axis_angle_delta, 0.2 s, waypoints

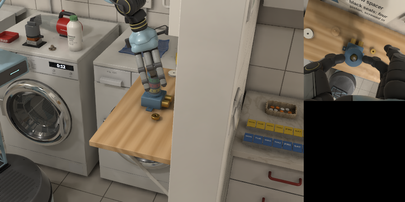R 837 231 1110, 29 14 -95, 48 -88 1, 45, tips 0 -37 159, 30 94 176, 0 32 161, -30 96 176. Base. Camera 1459 -909 1799, -41 74 -53, 87 50 2

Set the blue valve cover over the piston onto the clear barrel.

position: -0.1 -0.1 -0.2; gripper: 4.6; thumb: 0.0 -0.1 0.1; index: 0.0 0.1 0.0; middle: 0.0 0.1 0.0; ring: 0.0 0.0 0.0
